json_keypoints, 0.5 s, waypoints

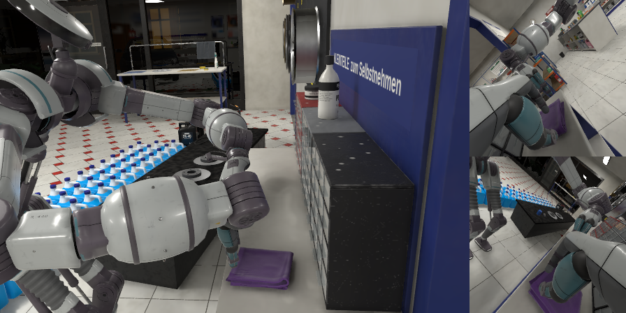R 655 -326 915, 2 13 -99, -28 95 12, 11, tips 22 36 153, 23 81 155, 9 55 93. L 653 -151 933, 16 -35 -92, 5 94 -35, 23, tips 21 -28 154, 23 -89 155, 8 -54 93. Camera 765 -1116 1422, -11 95 -31, 99 10 -5
{"right": {"points": [652.5, -340.7, 1033.8, 659.2, -340.3, 913.0, 650.6, -310.8, 916.6], "thumb": [21.6, 36.4, 153.3], "index": [23.0, 80.8, 154.8], "middle": [8.7, 54.7, 92.9]}, "left": {"points": [633.3, -108.8, 1043.8, 654.1, -130.7, 925.7, 652.1, -170.7, 940.6], "thumb": [21.3, -28.3, 153.6], "index": [22.6, -89.0, 154.5], "middle": [8.1, -53.9, 93.0]}}

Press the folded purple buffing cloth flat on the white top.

{"right": {"points": [651.0, -384.1, 1017.5, 659.2, -345.4, 903.8, 657.2, -327.1, 911.6], "thumb": [20.7, 43.9, 153.3], "index": [23.8, 71.4, 154.8], "middle": [8.7, 54.8, 93.1]}, "left": {"points": [649.0, -159.5, 1026.4, 666.2, -189.1, 910.2, 662.8, -219.2, 921.9], "thumb": [21.5, -34.7, 152.6], "index": [22.8, -81.6, 154.6], "middle": [8.0, -54.1, 93.3]}}
